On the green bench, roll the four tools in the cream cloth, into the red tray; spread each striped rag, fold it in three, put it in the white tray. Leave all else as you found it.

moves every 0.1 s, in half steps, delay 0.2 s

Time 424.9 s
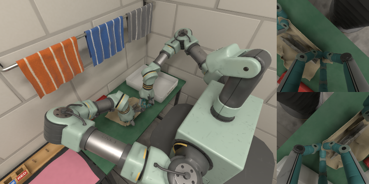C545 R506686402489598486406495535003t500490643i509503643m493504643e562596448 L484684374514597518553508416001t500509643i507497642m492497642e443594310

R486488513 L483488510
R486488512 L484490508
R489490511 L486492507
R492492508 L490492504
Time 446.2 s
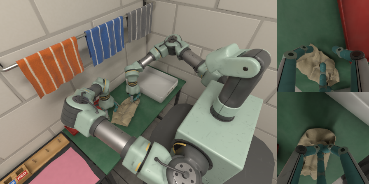C545 R488689419500600500578500438000t500494642i501504639m490498642e549602443 L451687390500600501412500548056t500536647i531482647m469482647e449597325

R513476495
R513476495499500502500
R515476495
R517480496497500503500
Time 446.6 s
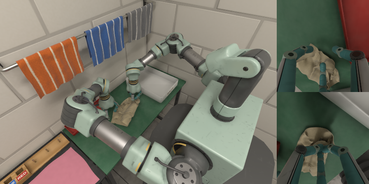C545 R490685418499600500578500438000t500494642i501504639m490498642e551600443 L451687390500600501412500548056t500536647i531482647m469482647e449597325

R519480497494500504500
R519480495494500504500
R519480495494500504500
R521480496494500504500
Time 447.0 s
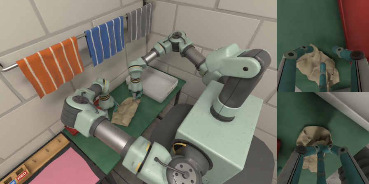C545 R493682418497600497578500438000t500494642i501504639m490498642e555598445 L451687390500600501412500548056t500536647i531482647m469482647e449597325

R521482496494500504500
R522484499494498504500
R520488498494498504500
R516490498
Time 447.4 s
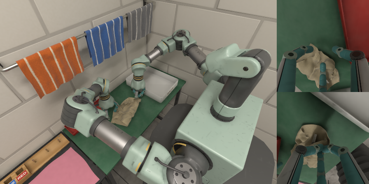C545 R496680418495600494579500438000t500494642i501504639m490498642e560598448 L451687390500600501412500548056t500536647i531482647m469482647e449597325

R512492497
R506494496499500502500
hold
hold
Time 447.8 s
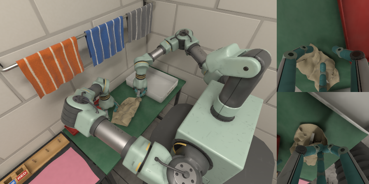C545 R498679418494599492579500439000t500494642i501504639m490498642e564597449 L451687390500600501412500548056t500536647i531482647m469482647e449597325

hold
hold
hold
R503498497 L503496497t500496500i496502500m504502500
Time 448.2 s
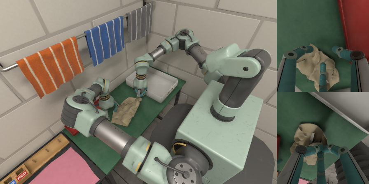C545 R498679418493599492579500439000t500494642i501504639m490498642e564598449 L451687390500600501412500548056t500536647i531482647m469482647e449597325

R506498496 Lt500495500i495503500m505503500
R511498494 L508496497t500495500
R515496491 L510496496t500497499i495503498m505502498
R517496490 L512494497t500491498i488507496m512506496
R520496489 L513494495t500499500i500501500m501500500
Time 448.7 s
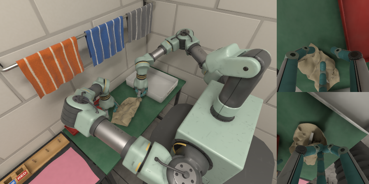C545 R500679417493599492579500439000t500494642i501504639m490498642e565598449 L452687389500600501412500548044t500530646i525485646m475485646e449597325

R520498489 L513494495i502499501m498499501
R521498487500502500500 L513496495498500499500
R521498487 L513494495
R521496487 L513494495
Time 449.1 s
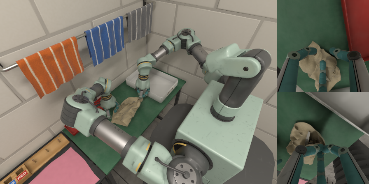C545 R503679415493599492579500438000t500494642i501504639m490498642e567598450 L454687389500600500412500548042t500529646i525486646m475486646e450596325

R520496489 L515494495
R520496489 L515496495
R520498489501500498500 L512496497
R517498490 L510496496
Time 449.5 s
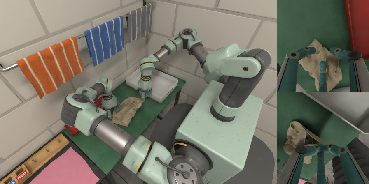C545 R506679414493599492578500438000t500494642i501504639m490498642e569597450 L456686389500600500412500548043t500530646i525485646m475485646e450596326

R515498491 L508494497
R510496491e502496501 L508496497
Re500496500
hold
